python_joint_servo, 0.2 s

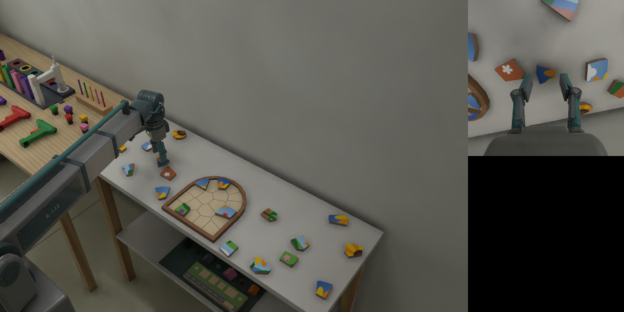R joints -16 87 124 124 0 -87 35, 731 193 46, 0 0 -100, 32 95 0, 51. Torso joints 603. Base. Camera -45 -809 1116, 57 48 -66, 63 -78 -2
arm.servo_j([-0.277, 1.515, 0.124, 0.124, -0.004, -1.515, 0.604])
arm.gripper.move(0.051)
torso.move(0.603)
base.move(0.000, 0.000, 0.000)

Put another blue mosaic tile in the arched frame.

arm.servo_j([-0.277, 1.496, 0.125, 0.125, -0.003, -1.495, 0.605])
